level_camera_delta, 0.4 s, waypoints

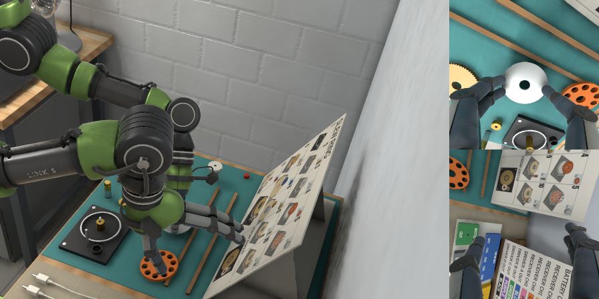R 24 621 511, 62 78 5, 78 -62 5, 126, tips 0 -75 146, 12 74 147, -12 74 147. L -21 816 768, 0 100 0, 3 0 -100, 58, tips 0 38 145, 12 -38 146, -12 -38 146. Camera 854, 7 62 78, 99 -11 0

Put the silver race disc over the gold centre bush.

R499500500i500500500m500500500 L422447484500500499485t500491499i500507499m500508499
